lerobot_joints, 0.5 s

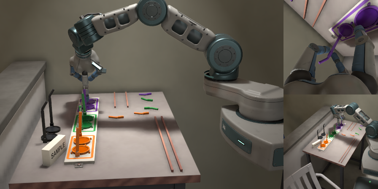R joints 64 -47 51 66 54 40 -54, 546 -503 103, -8 -63 -78, 99 -12 0, 11, tips 0 -15 156, 98 0 156, 0 14 157, -98 0 156. Torso joints 545. Base. Camera 657 936 494, -22 -93 -31, -97 23 0
{"j1.pos": 63.8, "j2.pos": -47.5, "j3.pos": 51.3, "j4.pos": 66.3, "j5.pos": 54.4, "j6.pos": 39.9, "j7.pos": -53.6, "grip.pos": 7, "thumb_x.pos": 0.0, "thumb_y.pos": -15.2, "thumb_z.pos": 156.2, "index_x.pos": 97.9, "index_y.pos": 0.0, "index_z.pos": 155.9, "middle_x.pos": 0.0, "middle_y.pos": 14.4, "middle_z.pos": 156.9, "ring_x.pos": -97.7, "ring_y.pos": 0.0, "ring_z.pos": 155.8, "t1.pos": 545.2, "forward.pos": 0.0, "left.pos": 0.0, "turn_left.pos": 0.0}

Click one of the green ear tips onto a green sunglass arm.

{"j1.pos": 63.7, "j2.pos": -47.4, "j3.pos": 51.2, "j4.pos": 66.2, "j5.pos": 54.4, "j6.pos": 40.0, "j7.pos": -53.7, "grip.pos": 11, "thumb_x.pos": 0.0, "thumb_y.pos": -17.9, "thumb_z.pos": 157.3, "index_x.pos": 121.3, "index_y.pos": 0.0, "index_z.pos": 140.8, "middle_x.pos": 0.0, "middle_y.pos": 17.4, "middle_z.pos": 156.9, "ring_x.pos": -120.1, "ring_y.pos": 0.0, "ring_z.pos": 140.7, "t1.pos": 545.5, "forward.pos": 0.0, "left.pos": 0.0, "turn_left.pos": 0.0}
